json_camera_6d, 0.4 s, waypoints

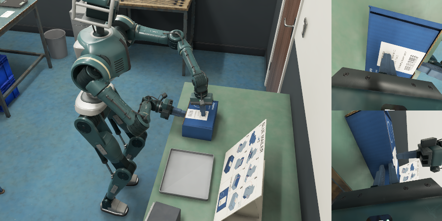R 97 19 1862, 96 28 -8, 16 -72 -68, 12. L 199 16 1813, 15 78 60, -96 -3 28, 0. Base. Camera 2080, -1 -76 -65
{"right": {"position": [0.097, 0.019, 1.862], "rotation": [0.248, -0.633, 0.733, 0.160, -0.720, -0.676], "gripper": 0.012}, "left": {"position": [0.199, 0.016, 1.813], "rotation": [-0.240, 0.620, -0.747, -0.958, -0.030, 0.284], "gripper": 0.000}, "base": [0.000, 0.000, 0.000]}

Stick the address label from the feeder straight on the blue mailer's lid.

{"right": {"position": [0.099, 0.020, 1.862], "rotation": [0.250, -0.632, 0.733, 0.161, -0.720, -0.676], "gripper": 0.012}, "left": {"position": [0.157, 0.014, 1.825], "rotation": [-0.238, 0.621, -0.747, -0.969, -0.103, 0.223], "gripper": 0.000}, "base": [0.000, 0.000, 0.000]}
